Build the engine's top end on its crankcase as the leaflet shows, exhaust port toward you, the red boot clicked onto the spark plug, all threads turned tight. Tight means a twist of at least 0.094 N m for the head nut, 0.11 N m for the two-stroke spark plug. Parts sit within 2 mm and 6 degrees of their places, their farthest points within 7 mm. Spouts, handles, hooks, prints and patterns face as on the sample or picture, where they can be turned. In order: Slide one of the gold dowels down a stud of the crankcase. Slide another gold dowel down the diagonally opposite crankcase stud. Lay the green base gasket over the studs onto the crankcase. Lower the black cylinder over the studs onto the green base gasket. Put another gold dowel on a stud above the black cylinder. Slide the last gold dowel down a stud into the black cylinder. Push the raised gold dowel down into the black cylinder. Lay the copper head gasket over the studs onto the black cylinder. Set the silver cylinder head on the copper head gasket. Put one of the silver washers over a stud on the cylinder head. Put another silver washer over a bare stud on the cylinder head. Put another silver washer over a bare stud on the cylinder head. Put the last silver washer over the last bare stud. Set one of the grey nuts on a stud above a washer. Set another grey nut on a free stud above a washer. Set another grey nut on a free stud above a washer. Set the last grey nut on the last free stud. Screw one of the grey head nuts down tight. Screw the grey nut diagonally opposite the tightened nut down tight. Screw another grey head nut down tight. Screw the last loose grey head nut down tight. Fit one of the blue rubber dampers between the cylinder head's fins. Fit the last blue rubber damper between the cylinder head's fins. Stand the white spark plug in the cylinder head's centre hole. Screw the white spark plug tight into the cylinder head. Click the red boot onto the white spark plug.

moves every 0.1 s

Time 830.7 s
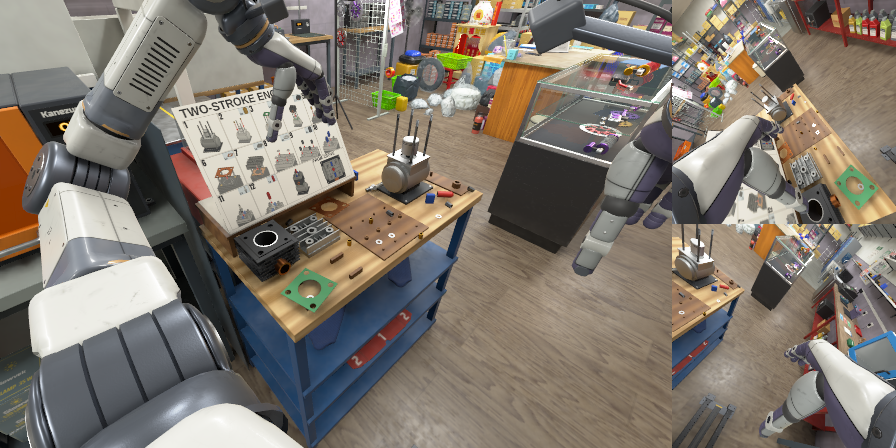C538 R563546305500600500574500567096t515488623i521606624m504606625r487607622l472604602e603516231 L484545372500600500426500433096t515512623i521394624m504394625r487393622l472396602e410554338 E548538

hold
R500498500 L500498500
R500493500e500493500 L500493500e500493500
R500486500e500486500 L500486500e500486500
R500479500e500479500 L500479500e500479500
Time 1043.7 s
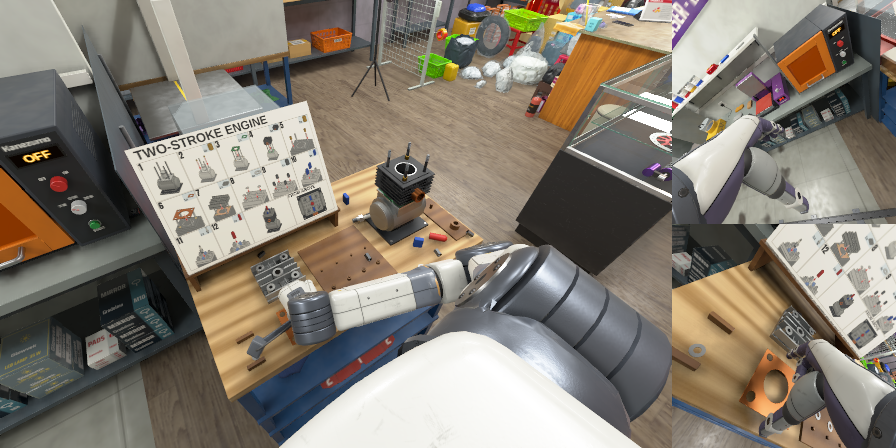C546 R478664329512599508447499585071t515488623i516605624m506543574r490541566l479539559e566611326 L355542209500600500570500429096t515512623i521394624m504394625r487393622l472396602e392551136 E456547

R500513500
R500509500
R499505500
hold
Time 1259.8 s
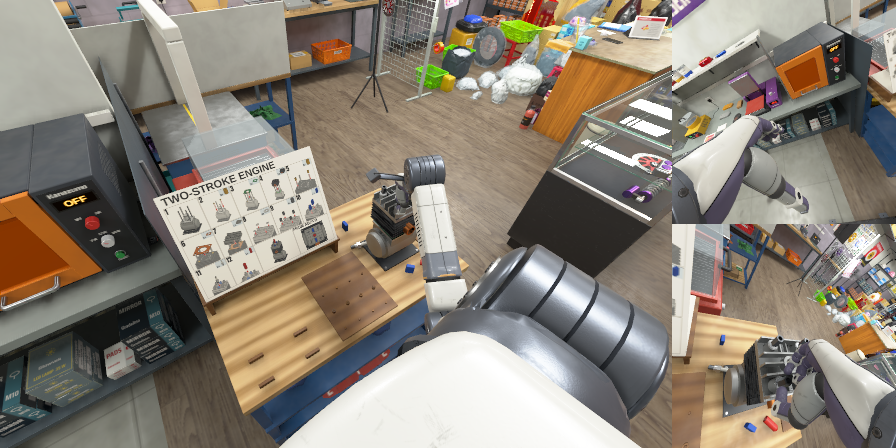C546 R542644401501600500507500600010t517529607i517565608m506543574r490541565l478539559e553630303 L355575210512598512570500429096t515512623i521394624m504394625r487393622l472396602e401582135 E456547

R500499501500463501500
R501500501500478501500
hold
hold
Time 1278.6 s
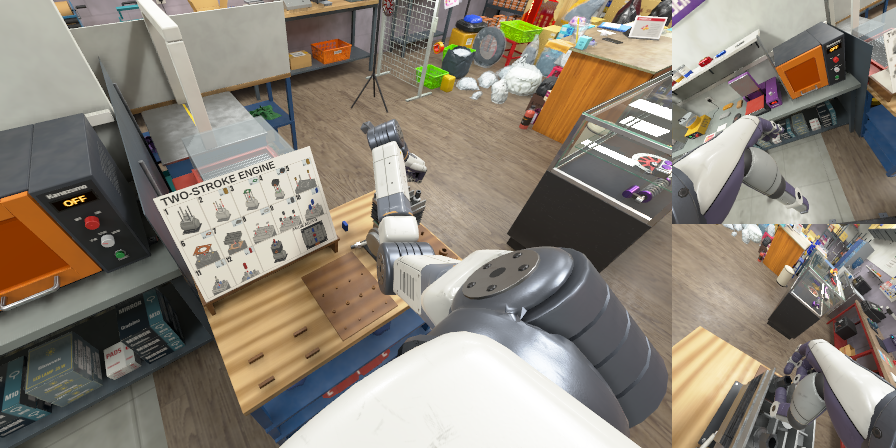C546 R547643424499600500580500559012t518527607i518565608m507544568r490541560l478540554e531617328 L355575210512598512570500429096t515512623i521394624m504394625r487393622l472396602e401582135 E456547

R500500501500441500500t500502500m500500505r500500504l500500503e543516479
R500500502500441500500m500499504r500500502l500500502
R500500503501441500500r500500502
R500500502501441501500i500499500
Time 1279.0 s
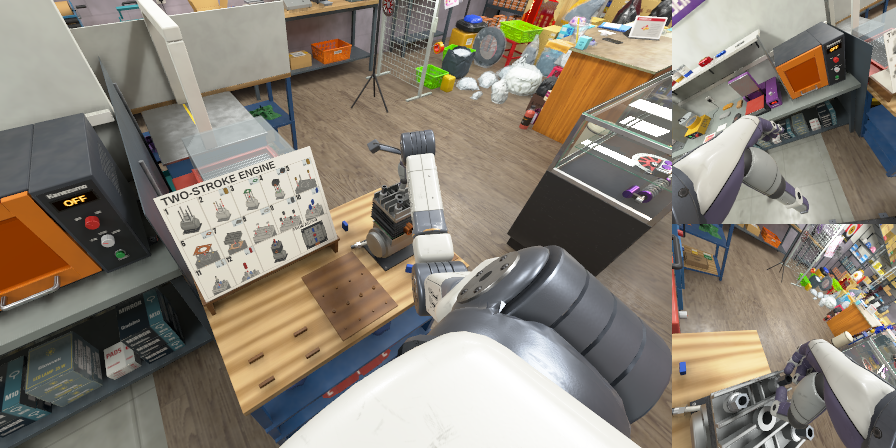C546 R547643424501600499526501597010t518529607i518565608m507543574r490541564l478540558e548620322 L355575210512598512570500429096t515512623i521394624m504394625r487393622l472396602e401582135 E456547

R499499502500441501500r500500501l501500501
R499499501500441501500r500500501
R498500502500442501500e523469525
R499500501500441501500l500499501
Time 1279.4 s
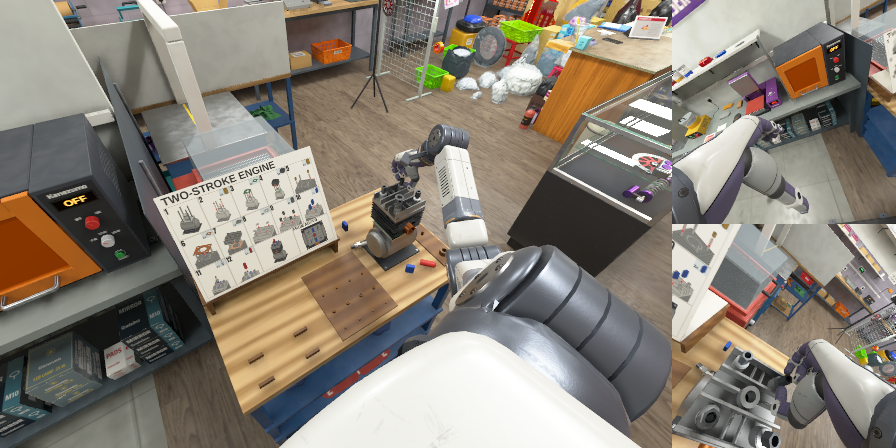C546 R547644425501600500444501583009t518530607i518564608m507543574r490541566l479540559e561612327 L355575210512598512570500429096t515512623i521394624m504394625r487393622l472396602e400582135 E456547

R498499501500442501500
R499499501500450501500
R499499500500460501500
R500499500500477501500
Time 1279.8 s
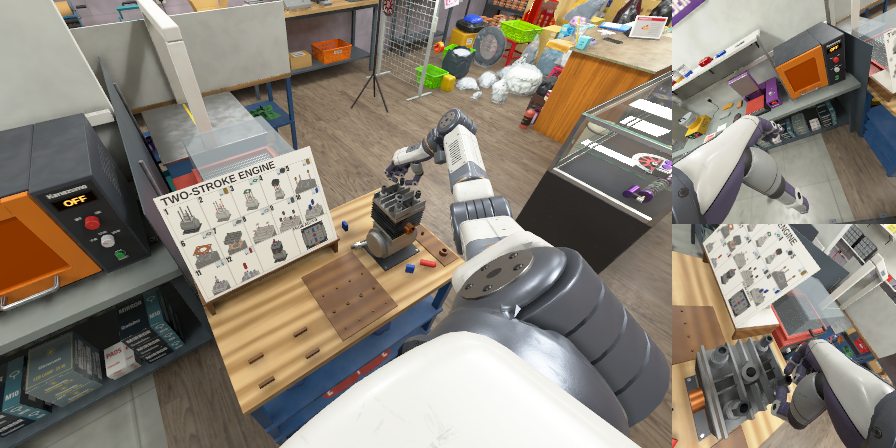C547 R546643425500600500404500529009t518530607i518564608m507543574r490540566l478539560e561595341 L355575210512598512570500429096t515512623i521394624m504394625r487393622l472396602e401582135 E456547

R500499499500490501500
hold
hold
hold
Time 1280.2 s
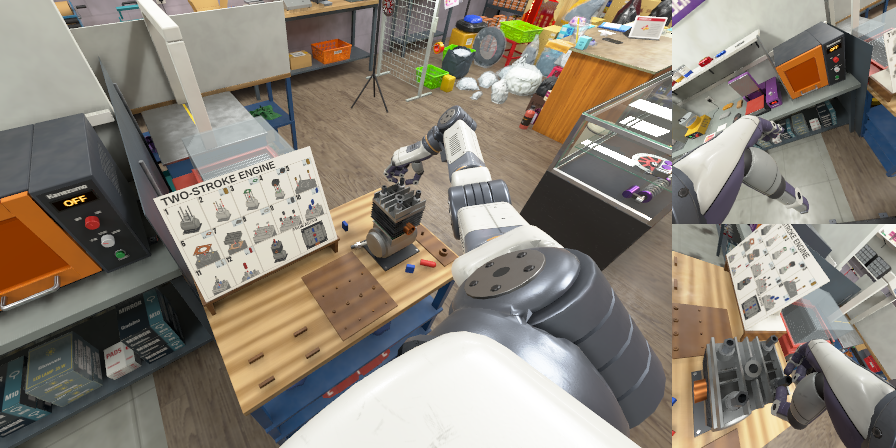C546 R546643425499600500402499521009t518530607i518564608m507543574r490540566l478539560e560592344 L355575210512598512570500429096t515512623i521394624m504394625r487393622l472396602e401582135 E456547

R500500501500501500500t500505500i501495500
hold
R500500500500502500500i501495500
R500500500500504500500t500497500i500495500
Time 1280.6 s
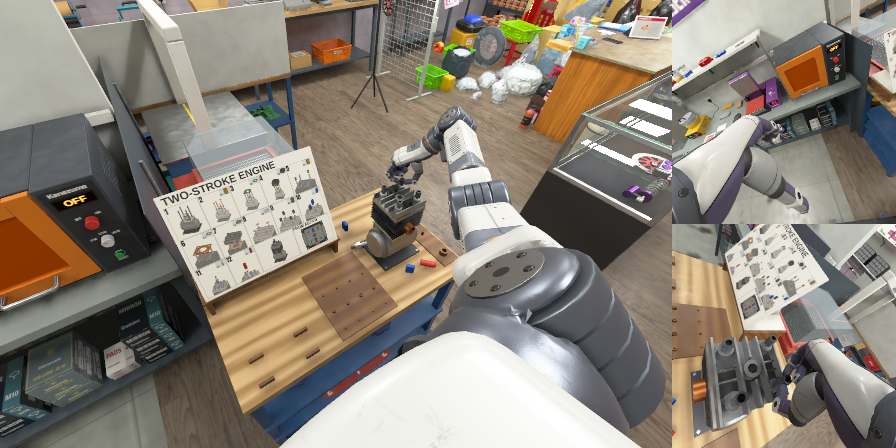C547 R546643425499600500402499522003t518533607i519560608m507543574r490540566l478539560e560592344 L355575210512598512570500429096t515512623i521394624m504394625r487393622l472396602e401582135 E456547

R500501500500514500500i500495500
R501501500499527500500t501505497i501495497
R502501499499541500500t502519490i504485489m500500498r500500497l501501498e508544465
R503500499500551500500t504529481i506477480m500500497
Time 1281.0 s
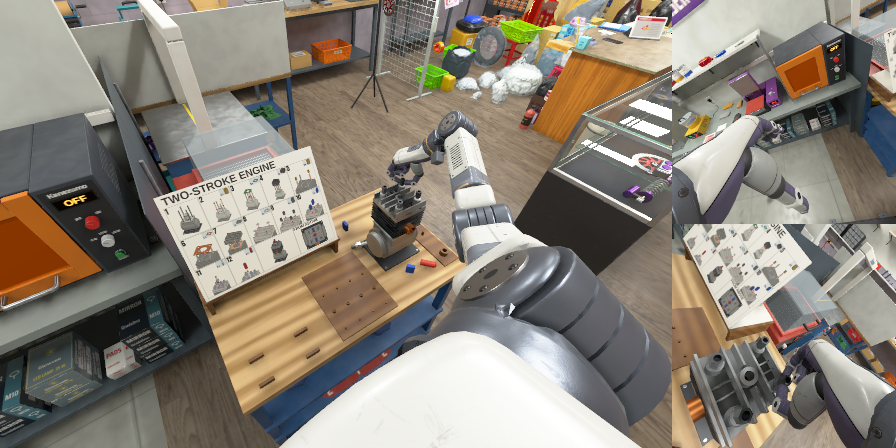C547 R547643425500600499414500551002t518533606i518557608m507543573r490540565l479539559e563602336 L355575210512598512570500429096t515512623i521394624m504394625r487393622l472396602e401582135 E456547

R502500498500557500500t504530478i507474476m500500497r500500497l501500497
R501500498500558500500t504531477i508472475m500500497r500500497l500500498e485536469
R500500498500558500500m500500497r500500497l500500498
R500500499500558500500i508470474m500500497r500500497l500500498
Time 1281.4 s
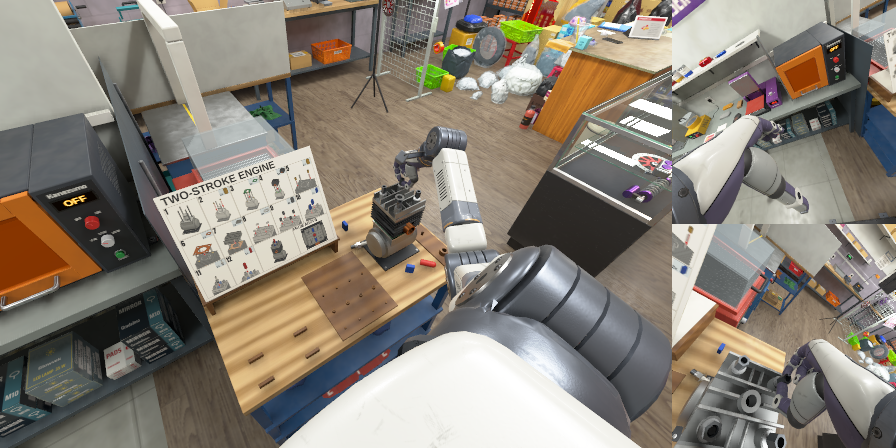C546 R547643424499600500471500596000t519536606i518559608m507543569r490540561l479540556e559616324 L355575210512598512571500429096t515512623i521394624m504394625r487393622l472396602e400582135 E456547

R499500499499558499500m500500497r500500497l501501498
R499500500499558499500
R499500500499559500500i508470473m500500497r500501497l500501498
R499500500499558500500
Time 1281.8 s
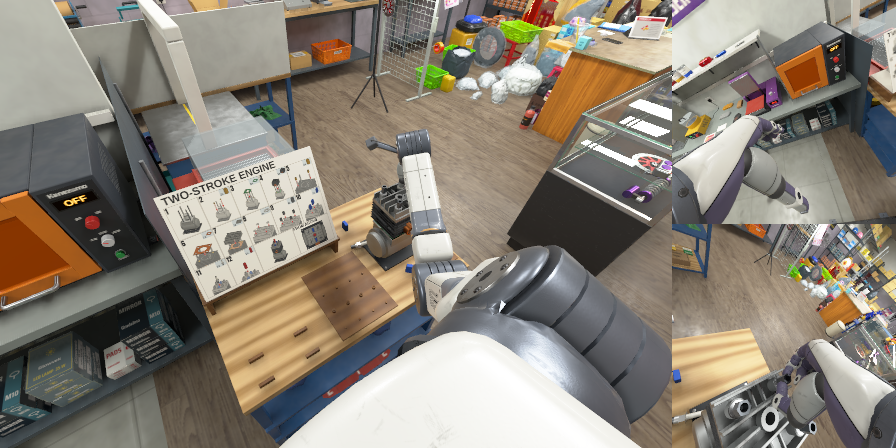C546 R547643424499600500546500589000t519536607i518559608m507543566r490541558l479541553e544620323 L355575210512598512570500429096t515512623i521394624m504394625r487393622l472396602e401582135 E456547

R499500500499559500500
R499500501499559499500t503528476m500501498r499501499l500501498
R499500501499559499500
R499500501499557499500
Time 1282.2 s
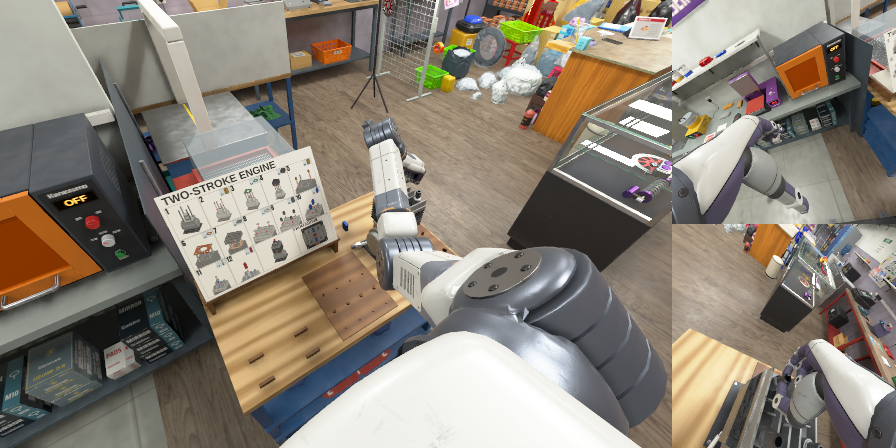C546 R547643424499600501595500532001t519536606i518559608m507544563r490542557l478542551e529612333 L355575210512598512570500429096t515512623i521394624m504394625r487393622l472396602e401582136 E456547

R500500501499550500500m500501499r500501499
R500500501499539500500
R501500501499524500500
hold
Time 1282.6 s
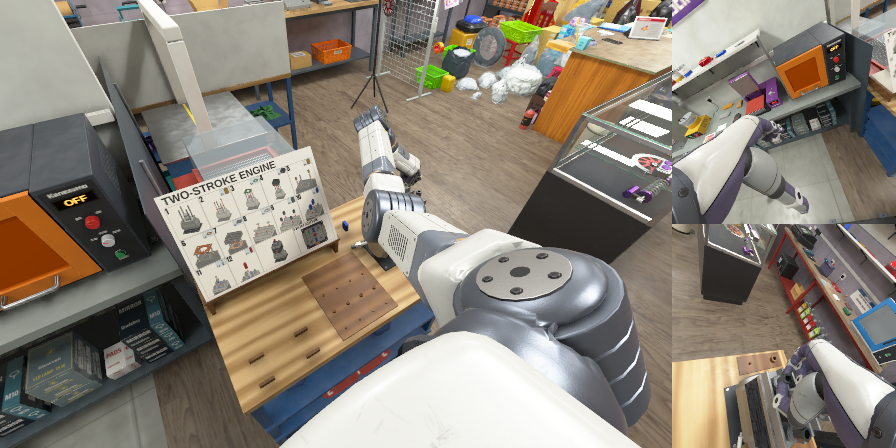C546 R547643423500600501598500479001t519536606i518559608m507545562r490542556l478542551e524596345 L355575210512598512570500429096t515512623i521394624m504394625r487393622l472396602e401582135 E456547

hold
hold
R501500500500500500500
hold
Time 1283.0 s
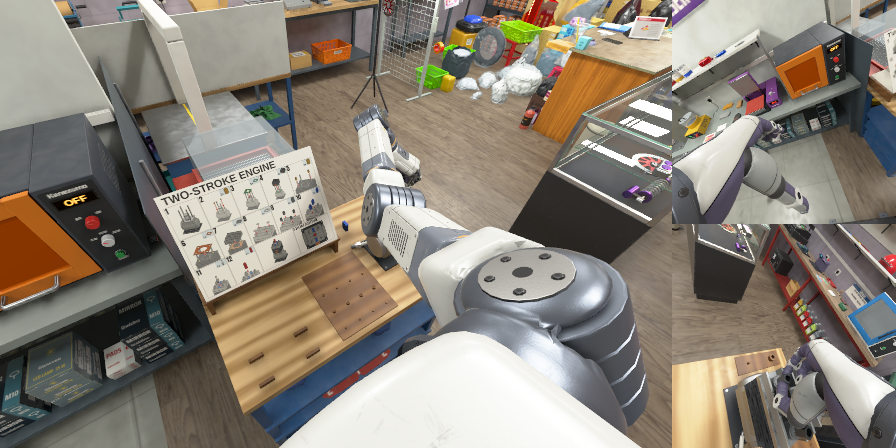C546 R546643423501600501597500477001t519536606i518559608m507545562r490543556l478542551e523595345 L355575210512598512570500429096t515512623i521394624m504394625r487393622l472396602e401582135 E456547

hold
hold
R501500501499499501500t502525481i507472478
R502500501499496501500t501512493i503486492
R502500501499486501500t500499500i500501500
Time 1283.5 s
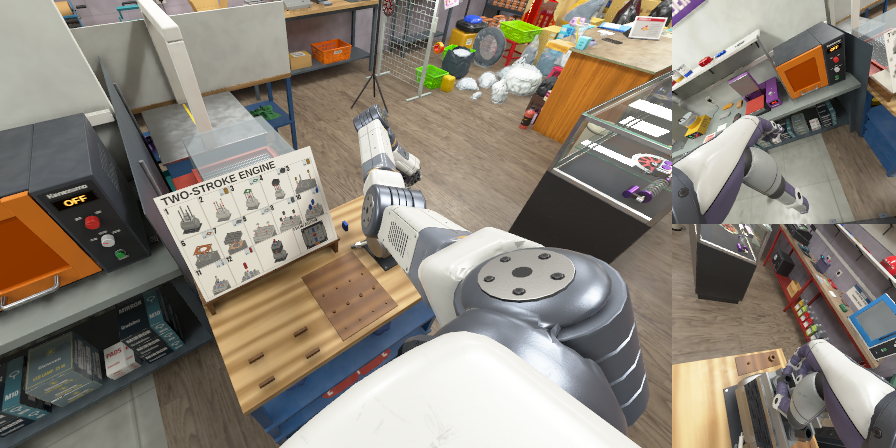C546 R547643423500600501598500480001t519535607i518558608m507545562r490543556l478542551e523595345 L355575210512598512570500429096t515512623i521394624m504394625r487393622l472396602e401582135 E456547

R502500501499473501500t500497500i500503500
R502500501499458501500t500496500i499506500
R502500501500448500500t499494500i499507500m500499504r500500503l500499503
R501500500500443500500i500503500m500498507r500499504
